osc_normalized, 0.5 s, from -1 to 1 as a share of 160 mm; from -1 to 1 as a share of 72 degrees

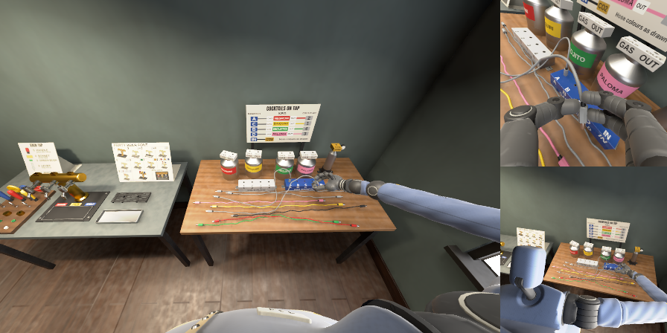R 818 -489 147, 70 43 -57, 63 -74 22, 4, tips 0 -16 158, 15 5 160, -15 15 161. Base. Camera 137 -17 971, 72 -5 -70, -8 -100 -1

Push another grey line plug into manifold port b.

[0.248, 0.290, 0.102, 0.191, -0.162, -0.109, 1.00, 0.000, 0.000, 0.000, 0.000, 0.000, 0.000, 0.000, 0.000, 0.000, 0.000, 0.000, 0.000]
